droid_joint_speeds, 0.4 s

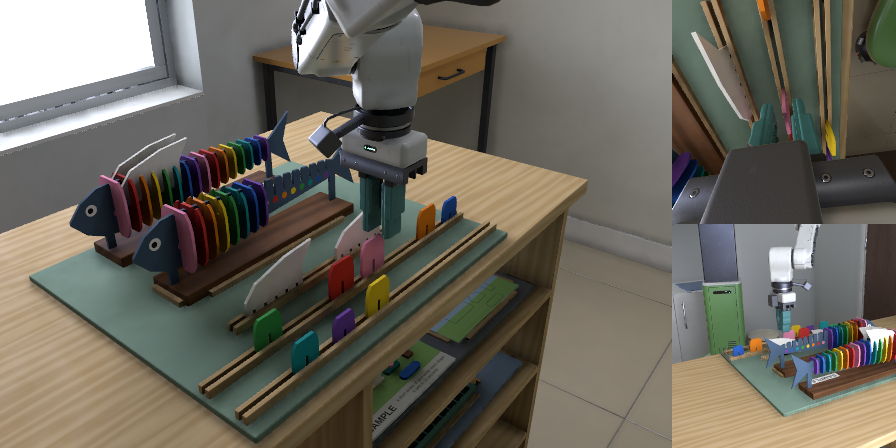R joints -93 73 119 100 -65 -66 51, 619 235 883, 0 0 -100, -93 -37 0, 20. Torso joints 583. Camera 25 604 1259, 78 -40 -48, -47 -88 -2

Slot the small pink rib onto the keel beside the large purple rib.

[0.01, -0.05, 0.03, -0.08, 0.03, 0.04, 0.03, 0.99, 0.000]
